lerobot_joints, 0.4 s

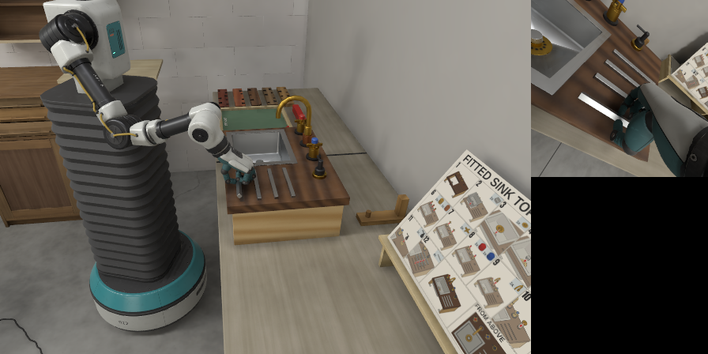R joints 32 15 81 25 -82 -20, 577 -307 155, -7 -3 -100, 94 32 -8, 3, tips 18 34 106, 18 59 108, 6 44 67, -10 42 59, -22 40 54. Torso joints 444. Base. Camera 837 -1220 786, -16 83 -54, 98 20 1
{"j1.pos": 31.8, "j2.pos": 14.7, "j3.pos": 80.7, "j4.pos": 24.7, "j5.pos": -82.1, "j6.pos": -19.9, "grip.pos": 3, "thumb_x.pos": 18.1, "thumb_y.pos": 33.5, "thumb_z.pos": 106.3, "index_x.pos": 18.3, "index_y.pos": 58.6, "index_z.pos": 108.1, "middle_x.pos": 6.4, "middle_y.pos": 44.1, "middle_z.pos": 66.5, "ring_x.pos": -9.7, "ring_y.pos": 41.8, "ring_z.pos": 59.1, "little_x.pos": -21.7, "little_y.pos": 40.4, "little_z.pos": 53.7, "t1.pos": 444.4, "forward.pos": 0.0, "left.pos": 0.0, "turn_left.pos": 0.0}

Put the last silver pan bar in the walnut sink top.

{"j1.pos": 37.8, "j2.pos": 12.5, "j3.pos": 73.5, "j4.pos": 19.1, "j5.pos": -90.7, "j6.pos": -21.4, "grip.pos": 0, "thumb_x.pos": 17.8, "thumb_y.pos": 40.3, "thumb_z.pos": 103.4, "index_x.pos": 19.3, "index_y.pos": 51.1, "index_z.pos": 104.1, "middle_x.pos": 6.4, "middle_y.pos": 45.1, "middle_z.pos": 64.1, "ring_x.pos": -10.7, "ring_y.pos": 42.9, "ring_z.pos": 56.8, "little_x.pos": -21.7, "little_y.pos": 41.6, "little_z.pos": 51.4, "t1.pos": 444.4, "forward.pos": -0.1, "left.pos": 0.2, "turn_left.pos": 0.0}
